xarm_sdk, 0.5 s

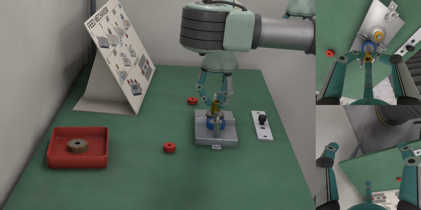R 501 -145 173, 0 0 -100, 0 100 0, 142, tips 0 -82 147, 71 41 147, -71 41 147. L 426 284 98, 0 0 -100, 31 -95 0, 18, tips 0 16 146, 15 -9 145, -15 -8 145. Base. Camera -421 1199 605, 70 -59 -39, -63 -77 3
right.set_servo_cartesian([501.1, -145.3, 173.4, -179.9, -0.1, 180.0])
right.set_gripper_position(850)
right.move_thumb(0.0, -81.8, 146.7)
right.move_index(70.7, 40.8, 146.7)
right.move_middle(-70.7, 40.8, 146.7)
left.set_servo_cartesian([425.7, 284.3, 97.6, -179.9, 0.2, 18.0])
left.set_gripper_position(107)
left.move_thumb(0.0, 16.3, 145.7)
left.move_index(15.1, -8.8, 145.4)
left.move_middle(-14.8, -8.4, 145.4)
base.move(0.0, 0.0, 0.0)

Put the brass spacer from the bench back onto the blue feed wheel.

right.set_servo_cartesian([500.9, -145.2, 173.5, -180.0, -0.1, 180.0])
left.set_servo_cartesian([424.7, 282.9, 90.1, -180.0, 0.4, 17.9])
left.set_gripper_position(18)
left.move_thumb(0.0, 4.8, 140.5)
left.move_index(0.5, -0.6, 137.3)
left.move_middle(-0.2, 0.5, 137.5)
base.move(0.0, 0.1, 0.0)
